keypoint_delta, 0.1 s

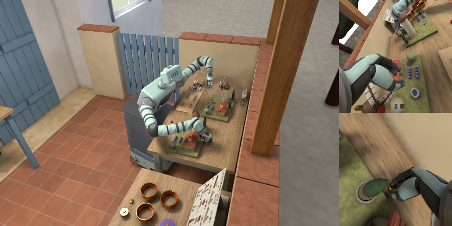R 214 1214 1232, -10 99 2, 99 10 -12, 9, tips 13 29 104, 20 51 105, 6 51 105. L 284 1029 1708, 0 100 0, -18 0 98, 23, tips 13 -21 104, 20 -57 106, 5 -57 105. Base. Camera 1231, -3 60 80, 100 4 0

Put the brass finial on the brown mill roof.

R500483500510500499492498502t501510497i499494498m499495498 L500500500499500505501500496t500500500i500500500m500500500
